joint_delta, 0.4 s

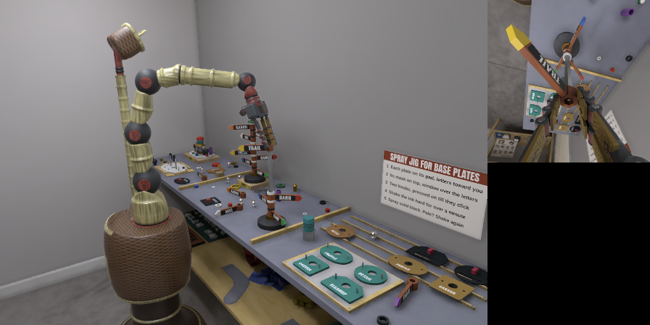R joints 14 -4 11 91 -16 65 46, 553 -199 384, 22 -31 -92, 82 57 1, 30. Torso joints 91. Base. Camera 23 -1661 761, 26 92 -28, 96 -29 -5

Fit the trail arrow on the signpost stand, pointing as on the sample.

R499491540553486420529491 B500500500
